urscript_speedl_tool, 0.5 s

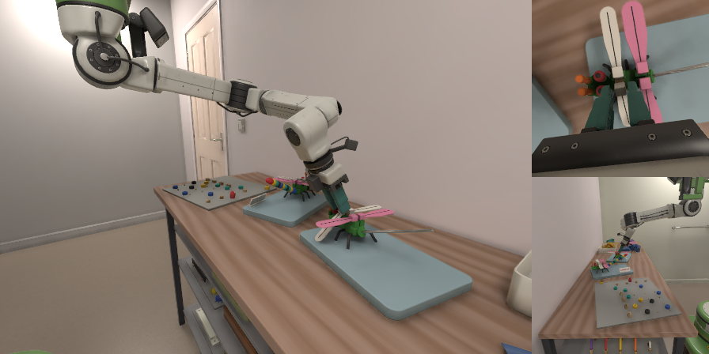R 187 216 587, 45 87 17, 37 -1 -93, 24. Base. Camera 325, 0 23 97, 100 1 0

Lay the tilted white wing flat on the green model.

speedl(in_tool([-0.004, -0.001, 0.014, 0.00, -0.01, 0.00]), a=5)
rq_move(201)
set_base([0.000, 0.000, 0.000])
